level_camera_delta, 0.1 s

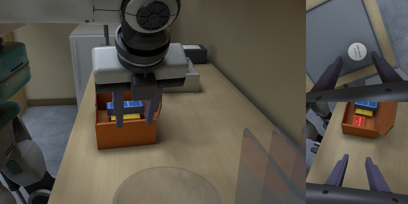R -35 238 451, -11 85 52, 98 0 21, 44. L -195 313 1425, 0 100 0, -99 0 16, 74. Base. Camera 401, 0 41 91, 100 0 0

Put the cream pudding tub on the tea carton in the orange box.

R500500500 L500526500 B500500500
